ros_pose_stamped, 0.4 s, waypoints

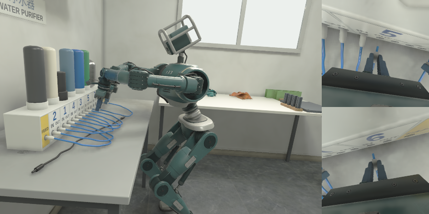R 444 -197 51, 26 -3 -96, -35 -93 -6, 12. L 506 -31 51, 22 -15 -96, -36 -93 6, 12. Base. Camera 579 1187 363, -34 -91 -23, -94 33 7
right_pose: {position: {x: 0.4437, y: -0.1967, z: 0.0509}, orientation: {x: -0.974, y: 0.182, z: -0.132, w: 0.008}}
right_gripper: {position: 0.0122}
left_pose: {position: {x: 0.5059, y: -0.0308, z: 0.0511}, orientation: {x: 0.975, y: -0.175, z: 0.125, w: 0.056}}
left_gripper: {position: 0.0121}
base: {forward: 0.0000, left: 0.0000, turn_left: 0.000}

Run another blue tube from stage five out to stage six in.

right_pose: {position: {x: 0.4511, y: -0.1993, z: 0.0508}, orientation: {x: -0.973, y: 0.188, z: -0.133, w: 0.010}}
right_gripper: {position: 0.0002}
left_pose: {position: {x: 0.5128, y: -0.0332, z: 0.0514}, orientation: {x: 0.975, y: -0.174, z: 0.124, w: 0.056}}
left_gripper: {position: 0.0001}
base: {forward: 0.0000, left: 0.0002, turn_left: 0.000}
